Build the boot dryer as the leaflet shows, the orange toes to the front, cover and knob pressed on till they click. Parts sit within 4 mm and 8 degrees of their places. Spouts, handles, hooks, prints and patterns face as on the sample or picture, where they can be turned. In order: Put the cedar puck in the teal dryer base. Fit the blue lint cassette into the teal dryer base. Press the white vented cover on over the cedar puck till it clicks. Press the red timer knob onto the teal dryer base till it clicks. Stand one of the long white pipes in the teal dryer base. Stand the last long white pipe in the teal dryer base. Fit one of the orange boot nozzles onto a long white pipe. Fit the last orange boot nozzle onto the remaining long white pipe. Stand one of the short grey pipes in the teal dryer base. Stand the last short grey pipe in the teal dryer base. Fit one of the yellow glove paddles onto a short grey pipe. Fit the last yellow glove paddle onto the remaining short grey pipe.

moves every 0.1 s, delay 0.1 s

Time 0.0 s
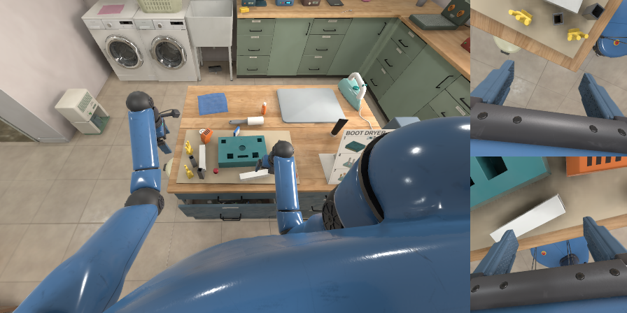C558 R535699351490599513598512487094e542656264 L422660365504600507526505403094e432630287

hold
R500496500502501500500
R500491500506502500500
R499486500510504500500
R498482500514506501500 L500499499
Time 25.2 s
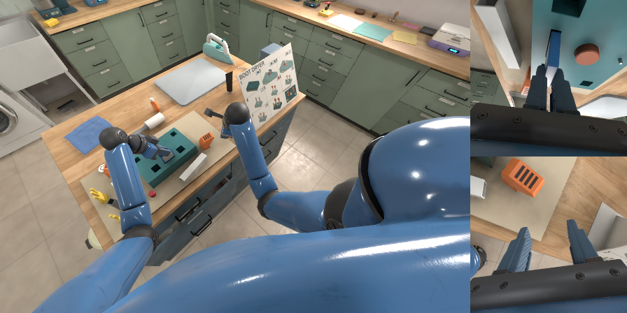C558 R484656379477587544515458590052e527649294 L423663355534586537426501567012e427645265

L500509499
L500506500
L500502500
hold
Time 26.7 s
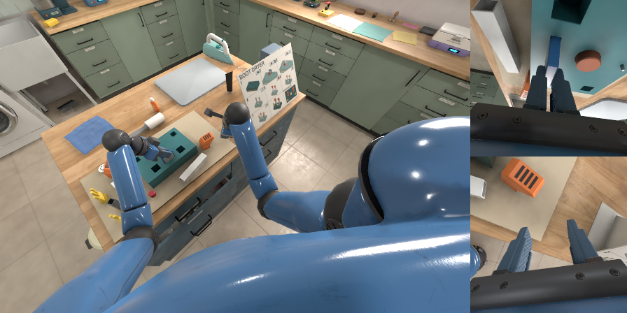C558 R484656379477587544515458590052e527649294 L423666355534587536426501567012e428645264

L500513500
L500513500
L501514499499500500500
L501511499
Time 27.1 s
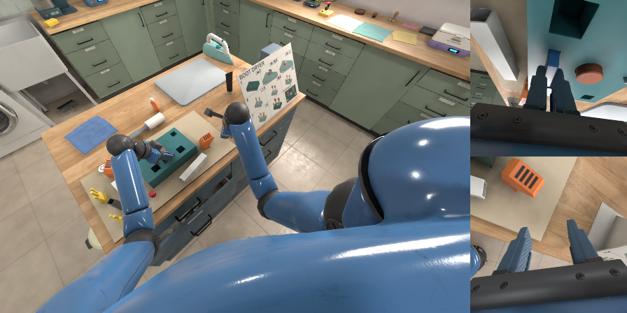C558 R484656379477587544515458590052e527649294 L423672355534587537426501567012e428647262

L500504500
L500500500500500500517
L500499500
hold
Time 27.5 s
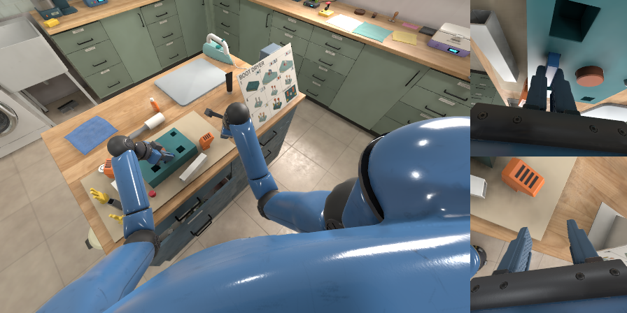C558 R484656379477587544515458590052e527649294 L423672355534586537426501567012e428647261

hold
hold
hold
hold
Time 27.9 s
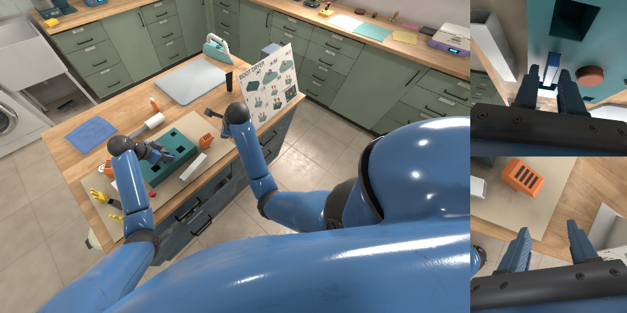C558 R484656379477587544515458590052e527649294 L423672355534586537426501567029e429647262

hold
L496491496
L490482494500501500527
L477481499497504503500
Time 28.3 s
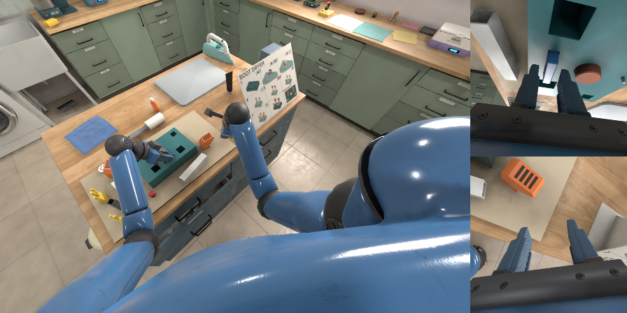C558 R484656379477587544515458590052e527649294 L422669353534586537426501567029e428647261

L465485506494508506500
L460489510493511508500
L460494510492512509500
L461496508492513510500
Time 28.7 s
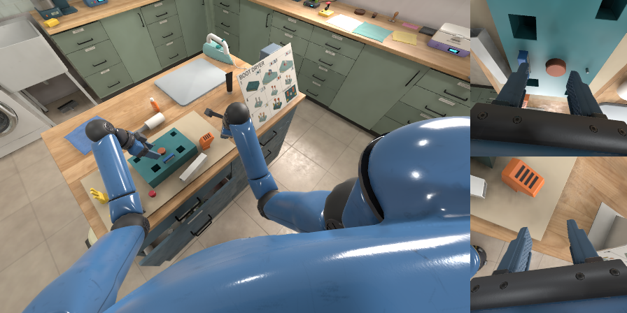C558 R484656379477587544515458590052e527649294 L407664356530592525436500577056e421640272

L460497507493513511500
L459497505493512512500
L459498503494512512500
L459499502495512512500
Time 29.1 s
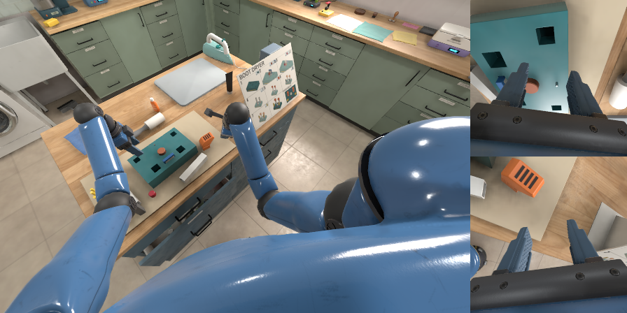C558 R484656379477587544515458590052e527649294 L389662359518598509452501588056e413628283

L458501501495512512500
L457502498496512512500
L458503495497513513500
L459504491497513513500
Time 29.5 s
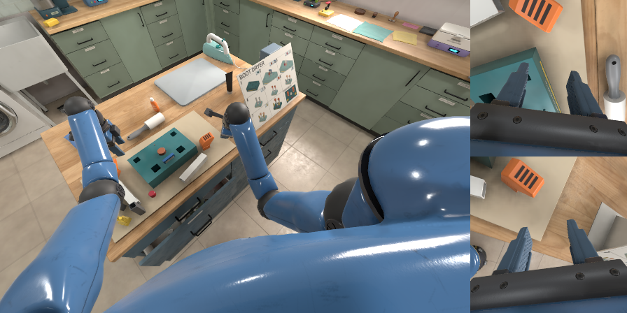C558 R484656379477587544515458590052e527649294 L370663358501600500470500595056e407619289

L460506489497512513500
L462511486498512513500
L465515484499512513500
L469520484500512513500
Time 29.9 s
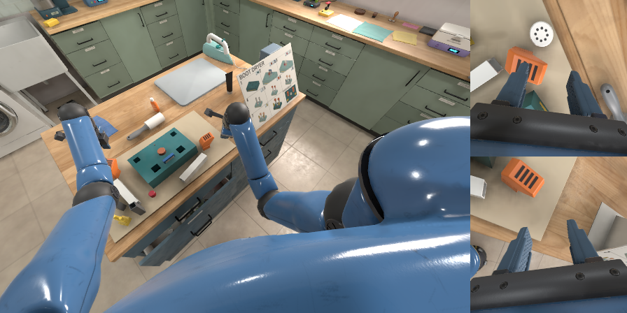C558 R484656379477587544515458590052e527649294 L352667353481598498489500599056e404619287

L475524485500511512500
L483524489500508508500
L492520495500504504500
L497512498500501502500
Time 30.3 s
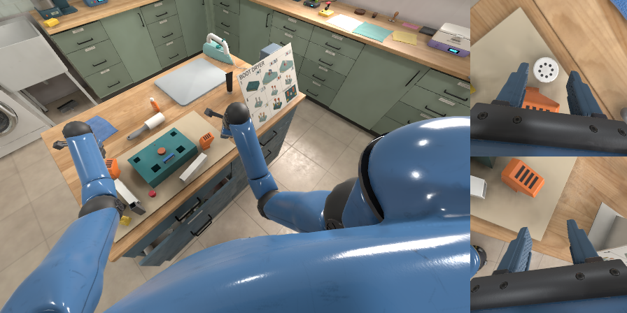C558 R484656379477587544515458590052e527649294 L343677348467595501503500600056e405626281

hold
hold
hold
L499508500
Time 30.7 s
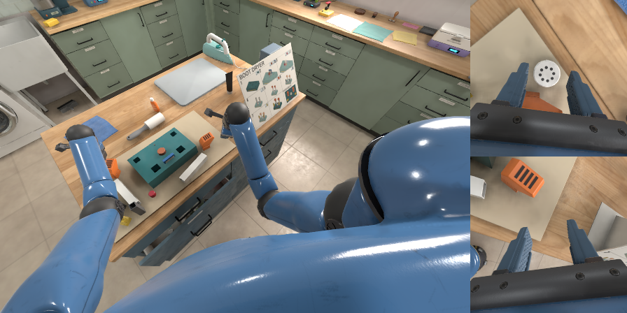C558 R484656379477587544515458590052e527649294 L342679347466594501503500600056e406627280

L497517500
L496518500
L497514500501500501500
L499508499
